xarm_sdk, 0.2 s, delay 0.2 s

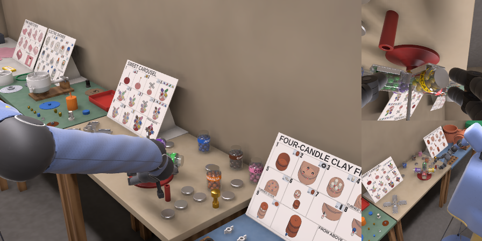R 632 -412 106, 29 77 -57, -94 35 0, 89, tips 0 -62 177, 15 48 177, -15 50 178. Base. Camera -6 -1582 899, 50 76 -41, 82 -57 -5
arm.set_servo_cartesian([632.3, -411.5, 105.9, 179.6, 55.5, -111.0])
arm.set_gripper_position(495)
arm.move_thumb(0.0, -62.0, 176.9)
arm.move_index(15.2, 48.2, 176.7)
arm.move_middle(-15.2, 50.2, 177.9)
base.move(0.0, 0.0, 0.0)

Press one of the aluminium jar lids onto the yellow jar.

arm.set_servo_cartesian([666.1, -424.1, 107.5, 179.8, 41.2, -97.8])
arm.set_gripper_position(344)
arm.move_thumb(0.0, -45.6, 173.1)
arm.move_index(15.2, 36.0, 162.9)
arm.move_middle(-15.2, 36.6, 163.8)
base.move(-0.1, 0.0, 0.0)
